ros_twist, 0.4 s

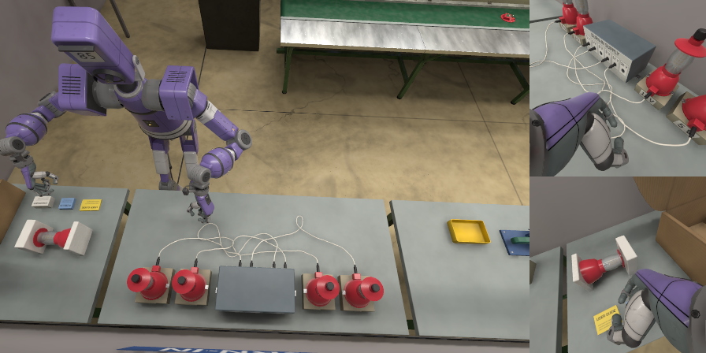R 341 -369 172, -2 70 -72, 74 -47 -48, 11, tips 17 28 106, 17 66 108, 6 43 74, -10 40 66. L 444 238 138, 27 -59 -76, -44 -78 44, 11, tips 17 -28 107, 17 -66 108, 7 -43 75, -10 -40 66. Base. Camera 833 515 1254, -48 1 -88, -3 100 3

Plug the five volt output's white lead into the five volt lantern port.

right_twist: {linear: {x: 0.000, y: 0.000, z: 0.000}, angular: {x: 0.00, y: 0.00, z: 0.00}}
right_gripper: {position: 0.012}
right_thumb: {thumb_x: 0.000, thumb_y: 0.000, thumb_z: 0.000}
right_index: {index_x: 0.000, index_y: 0.000, index_z: 0.000}
right_middle: {middle_x: 0.000, middle_y: 0.000, middle_z: 0.000}
right_ring: {ring_x: 0.000, ring_y: 0.000, ring_z: 0.000}
left_twist: {linear: {x: -0.143, y: 0.177, z: 0.048}, angular: {x: -0.08, y: -0.02, z: -0.60}}
left_gripper: {position: 0.011}
left_thumb: {thumb_x: 0.000, thumb_y: 0.000, thumb_z: 0.000}
left_index: {index_x: 0.000, index_y: 0.000, index_z: 0.000}
left_middle: {middle_x: 0.000, middle_y: 0.000, middle_z: 0.000}
left_ring: {ring_x: 0.000, ring_y: 0.000, ring_z: 0.000}
cmd_vel: {linear: {x: 0.000, y: 0.000}, angular: {z: 0.000}}
